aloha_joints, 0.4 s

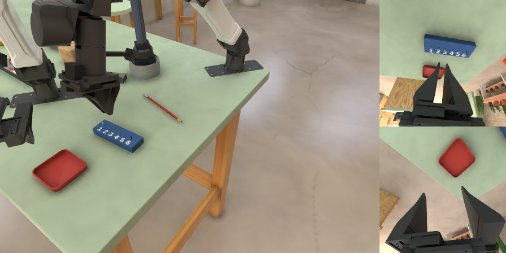R joints 0 21 78 78 89 -2, 397 -297 128, 7 2 -100, -4 100 1, 75. L joints 64 44 53 66 98 13, 286 -128 81, 25 -20 -95, 76 65 6, 13. Camera 792 -89 451, -71 22 -67, 29 96 1
[1.112, 0.759, 0.930, 1.152, 1.702, 0.223, 0.17, 0.006, 0.363, 1.357, 1.355, 1.554, -0.035, 1.00]

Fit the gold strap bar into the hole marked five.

[1.116, 0.776, 0.908, 1.157, 1.706, 0.219, 0.17, 0.006, 0.363, 1.357, 1.355, 1.554, -0.035, 1.00]
